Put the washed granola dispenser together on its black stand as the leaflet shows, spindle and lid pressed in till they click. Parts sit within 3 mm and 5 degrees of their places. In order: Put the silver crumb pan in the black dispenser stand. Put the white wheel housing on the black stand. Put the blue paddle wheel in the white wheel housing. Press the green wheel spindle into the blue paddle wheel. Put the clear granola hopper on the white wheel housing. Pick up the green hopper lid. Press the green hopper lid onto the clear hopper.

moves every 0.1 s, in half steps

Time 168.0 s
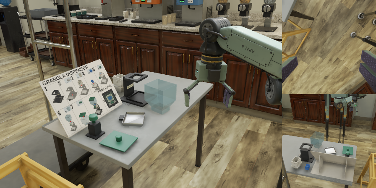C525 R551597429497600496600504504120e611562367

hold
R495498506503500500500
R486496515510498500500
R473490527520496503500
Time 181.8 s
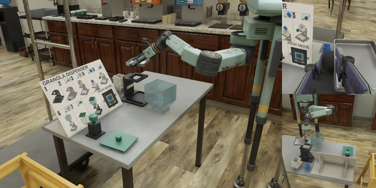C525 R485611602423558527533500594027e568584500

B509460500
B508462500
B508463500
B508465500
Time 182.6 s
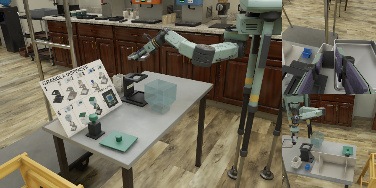C525 R486611631423558527533500594027e568584531

B505477500
B504480500
B504483500
B503485500
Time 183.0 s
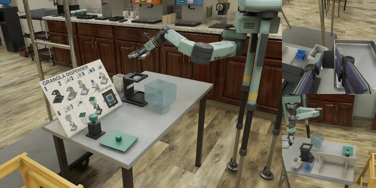C525 R486611639423558527533500594027e569584539

B503487500
B502491500
B502494500
hold
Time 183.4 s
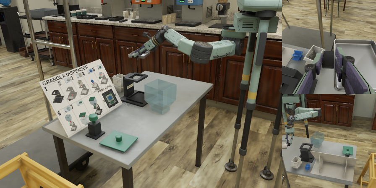C525 R486611643423558527533500594027e569584544

hold
hold
R502502499
R508512494500498500500
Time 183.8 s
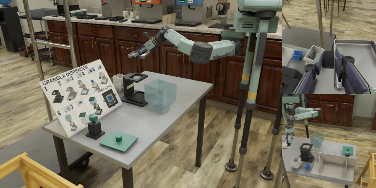C525 R486611643423558527533500594027e569584544

R515524487500492500500
R522536476500482500500
R527544473500472500500
R529550471500466500500
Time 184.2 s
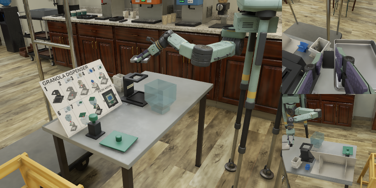C525 R491619638420558515519500598027e569588543

R529550471500464500500
R526550471500462500500
R526550471502460499500
R526552471500460497500
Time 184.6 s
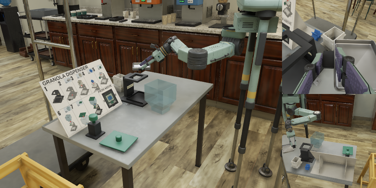C525 R497630632419558494492499600027e565593546

R527550470499462498500e471498531
R533550468499462498500e473470530
R538546464500462500500e473456535
R547546460500460500500e473458537
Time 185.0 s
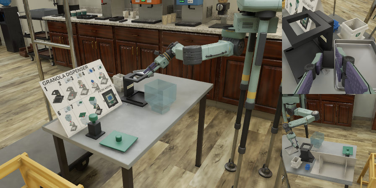C525 R504640625423558472465499594027e559589553

R552542456499462498500e478460534
R553540451499462498500e483464530
R547536446499462498500e488468524
R538532440502462499500e494466519
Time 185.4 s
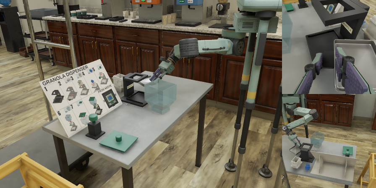C525 R514648614434557452441500581027e556582559

R526532434502460499500e498462514
R504526432500460497500e499458516
R485522429499462498500e501460514
R468518434500468500500e506478501
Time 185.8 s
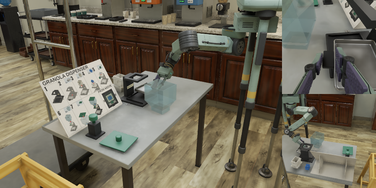C525 R514653600450557436421500562027e555574562

R459516438501474502500
R460512453503484500500
R467508469
R481504484500500500500
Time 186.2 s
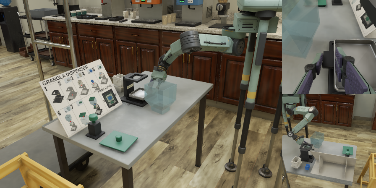C525 R507656591457558431415500553027e557574559

hold
hold
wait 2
R500510503
R498522504498498501500
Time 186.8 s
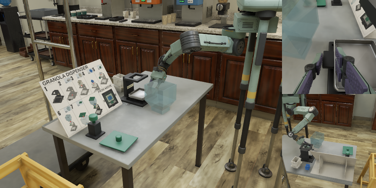C525 R506657591456558431416500554027e557574559

R495524506
R492518509
R494510505
hold
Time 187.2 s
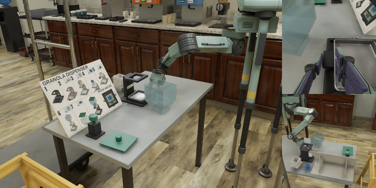C525 R505660592457557430415500553027e555578561

R498502501
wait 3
R498500501502500499510
hold
hold
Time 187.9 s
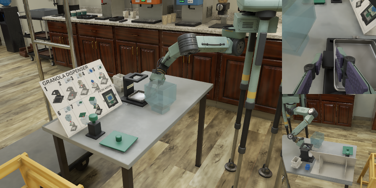C525 R505660592457558431415500553029e555578561

hold
R502500499
hold
hold
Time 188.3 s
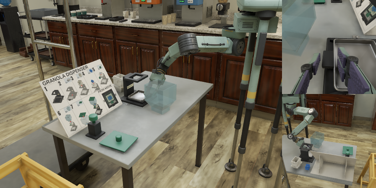C525 R505660592457558431415500553037e555578561

hold
R505484506
R509468516500502500540
R512458523500502500540
R510458527500502500540
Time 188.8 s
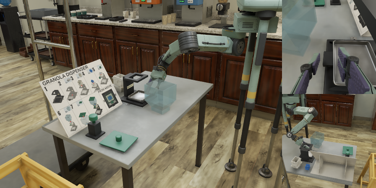C525 R507655595456558431415500553041e555575562

R500474547502502499540
R486490568502504499540
R468498588503506498540
R453488592505508496540e466490575
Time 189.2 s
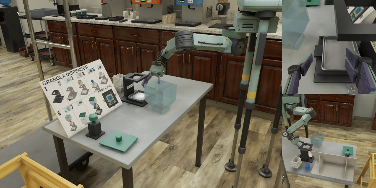C525 R504651608455559433417500556074e550575570

R443470587505508496500e476464575
R433454582505508496500e483464567
R428452578506508495500
R425456573506510495500
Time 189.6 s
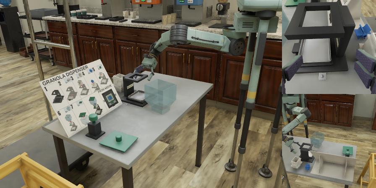C525 R490644625454563438420501560106e545570584

R417462569505510496500
R411470561505510496500
R404478549506508498500
R406484535504508499500
